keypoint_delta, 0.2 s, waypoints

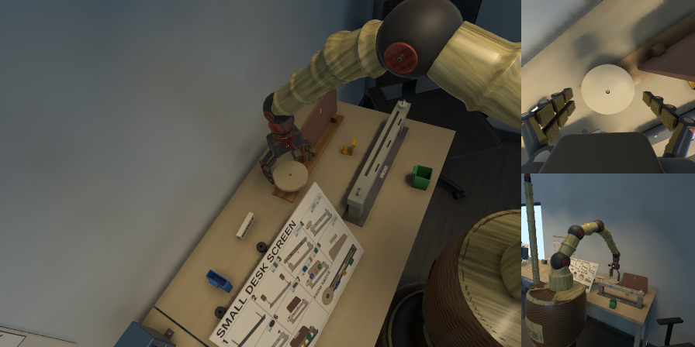R -55 848 620, 0 100 0, 88 0 47, 132. Base. Camera 929, -14 80 58, 98 18 0

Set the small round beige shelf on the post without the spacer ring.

R500539500505501502497499498 B500500500
